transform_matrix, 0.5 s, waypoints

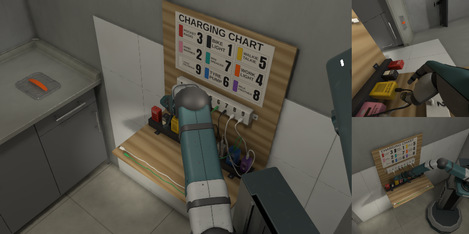R -65 -736 1011, -45 -30 -84, 39 -91 12, 16, tips 16 26 124, 15 68 125, 7 44 71. Base. Camera 241 335 1989, -21 -71 -67, -96 28 0
matrix: 0.805 0.391 -0.447 -0.065 0.277 -0.913 -0.299 -0.736 -0.525 0.116 -0.843 1.011; gripper: 0.016; thumb: 0.016 0.026 0.124; index: 0.015 0.068 0.125; middle: 0.007 0.044 0.071
base: 0.000 0.000 0.000

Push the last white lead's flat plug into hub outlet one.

matrix: 0.882 0.326 -0.339 -0.007 0.242 -0.933 -0.268 -0.670 -0.403 0.154 -0.902 1.022; gripper: 0.015; thumb: 0.016 0.025 0.124; middle: 0.007 0.044 0.074
